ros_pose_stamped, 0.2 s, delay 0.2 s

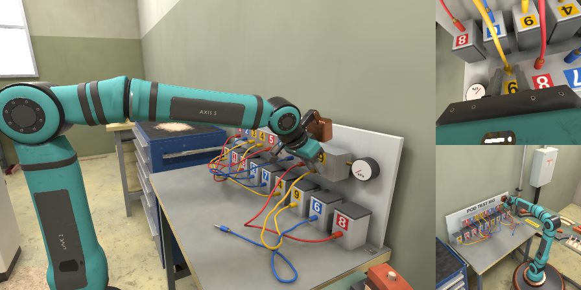R 629 -332 200, 60 -23 -77, 36 93 0, 27. Camera -60 -607 479, 68 68 -28, 70 -71 -2
pose: {position: {x: 0.6293, y: -0.3320, z: 0.2005}, orientation: {x: 0.173, y: 0.924, z: -0.060, w: 0.334}}
gripper: {position: 0.0274}

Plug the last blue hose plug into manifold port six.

pose: {position: {x: 0.5808, y: -0.3153, z: 0.2563}, orientation: {x: 0.098, y: 0.939, z: -0.036, w: 0.329}}
